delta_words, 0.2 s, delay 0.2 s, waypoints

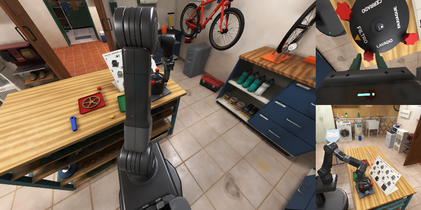R 63 427 667, 0 100 0, -25 0 97, 42. Base. Camera 586, 0 74 67, 100 0 0

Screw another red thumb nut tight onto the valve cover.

R up 1 ccw 29 B500500500
